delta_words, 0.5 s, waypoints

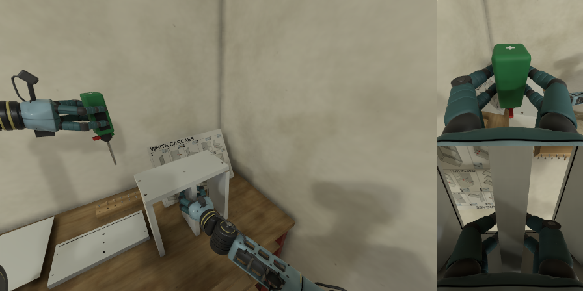R -117 451 469, -60 0 80, -80 -1 -60, 12, tips 18 -14 131, 19 14 130, -19 15 131, -19 -13 130. L -320 134 429, 71 19 68, 69 0 -73, 34, tips 19 24 130, 19 -26 130, -19 -25 130, -19 25 131. Base. Head -14 28. Camera 637, 0 47 88, 100 0 0

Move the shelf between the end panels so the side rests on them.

R up 1 near 1 tipaway 0 open 29t500485500i500513501m500513500r500485501 L up 1 near 1 tipaway 0 close 14t500459474i500556455m500555454r500445453 B500500500 E499501
